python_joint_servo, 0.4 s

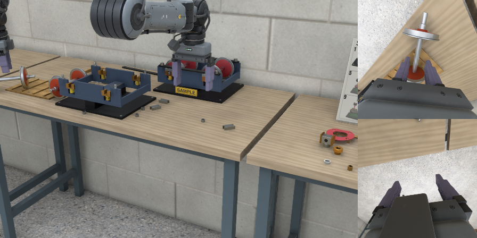R joints -50 1 -1 137 2 -87 -1, 160 -246 210, 0 0 -100, 0 -100 0, 94. L joints 48 70 -110 55 -28 21 34, 287 675 98, 4 -6 -100, 82 57 0, 39. Torso joints 697. Base. Camera -991 -812 638, 81 43 -39, 47 -88 0
right.servo_j([-0.874, 0.009, -0.011, 2.395, 0.039, -1.519, -0.021])
right.gripper.move(0.094)
left.servo_j([0.832, 1.218, -1.925, 0.952, -0.480, 0.371, 0.589])
left.gripper.move(0.039)
torso.move(0.697)
base.move(0.000, 0.000, 0.000)

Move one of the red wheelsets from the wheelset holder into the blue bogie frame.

right.servo_j([-0.874, 0.010, -0.013, 2.394, 0.039, -1.519, -0.020])
left.servo_j([0.723, 1.087, -1.912, 0.764, -0.405, 0.434, 0.623])
